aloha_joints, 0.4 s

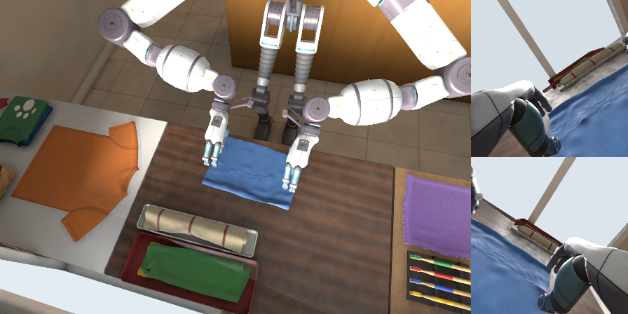R joints 90 52 -97 129 -2 -80 96, 653 -142 825, 39 -3 -92, 92 -6 39, 61, tips 22 17 153, 30 98 154, 6 98 154. L joints 79 54 -82 126 -1 -68 84, 679 139 827, 39 -3 -92, -92 6 -39, 61, tips 21 -17 153, 30 -99 154, 6 -98 155. Torso joints 435. Base. Camera 1102 118 1812, -42 -17 -89, -26 96 -7
[1.386, 0.944, -1.430, 2.192, -0.026, -1.187, 1.466, 0.51, 0.021, -0.017, 0.153, 0.030, -0.099, 0.154, 0.006, -0.098, 0.155, 1.573, 0.912, -1.685, 2.245, -0.038, -1.396, 1.677, 0.51, 0.022, 0.017, 0.153, 0.030, 0.098, 0.154, 0.006, 0.098, 0.154, 0.435, 0.000, 0.000, 0.000]

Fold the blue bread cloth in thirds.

[1.443, 0.955, -1.435, 2.242, 0.182, -1.272, 1.419, 0.51, 0.021, -0.017, 0.153, 0.029, -0.099, 0.154, 0.006, -0.098, 0.155, 1.609, 0.936, -1.663, 2.297, 0.163, -1.389, 1.615, 0.51, 0.022, 0.017, 0.153, 0.030, 0.098, 0.154, 0.005, 0.098, 0.155, 0.434, 0.000, 0.000, 0.000]
